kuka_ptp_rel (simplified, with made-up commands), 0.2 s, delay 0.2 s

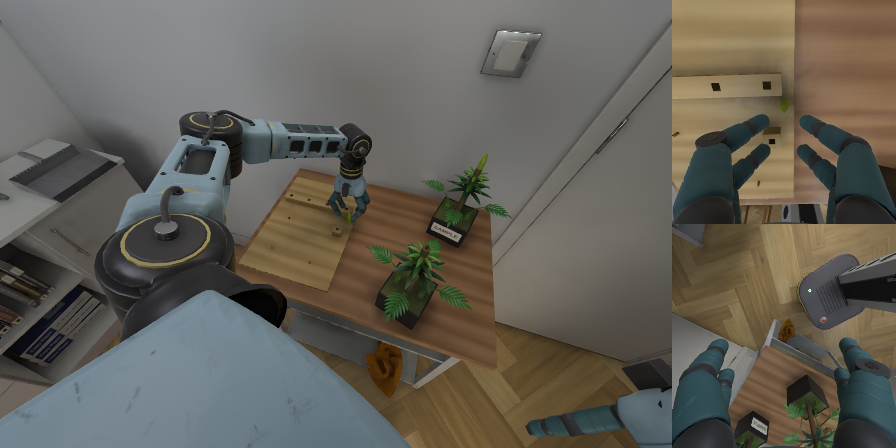R joints 96 52 -87 133 98 -93 -69, 339 -137 249, 0 0 -100, -87 50 0, 112, tips 19 -66 131, 19 66 131, -19 66 131, -19 -66 131. L joints 74 67 -91 81 -91 75 -49, 476 428 78, -5 -3 -100, 46 -89 0, 30, tips 18 24 131, 19 -23 131, -19 -23 131, -19 23 130. Torso joints 690. Base. Head 49 50. Camera 104 59 636, 43 49 -76, 75 -66 0

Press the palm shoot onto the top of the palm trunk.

L: PTP_REL {A1 -1.55, A2 -1.02, A3 -0.45, A4 -1.33, A5 -0.18, A6 -1.95, A7 -0.26}
L: GRIP(12.1)
L: SET_thumb({thumb_x 0.0, thumb_y -10.8, thumb_z -2.9})
L: SET_index({index_x 0.0, index_y 17.2, index_z -5.7})
L: SET_middle({middle_x 0.0, middle_y 17.1, middle_z -4.9})
L: SET_ring({ring_x 0.0, ring_y -16.1, ring_z -4.9})
